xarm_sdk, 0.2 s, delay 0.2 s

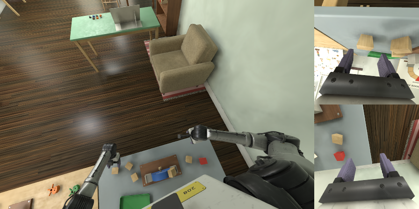R 206 -285 229, 0 0 -100, 99 -13 0, 64. L 254 318 78, -63 23 -74, -35 -94 0, 64. Base. Camera 215 -24 1009, 38 -16 -91, -39 -92 0
right.set_servo_cartesian([206.1, -285.4, 228.9, 179.9, 0.0, 82.5])
right.set_gripper_position(583)
left.set_servo_cartesian([254.4, 318.1, 77.6, 179.9, 42.2, -20.4])
left.set_gripper_position(579)
base.move(0.0, 0.0, 0.0)

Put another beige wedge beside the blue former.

right.set_servo_cartesian([206.4, -284.3, 228.9, 179.9, 0.0, 82.5])
left.set_servo_cartesian([251.7, 318.9, 73.6, 180.0, 41.9, -20.3])
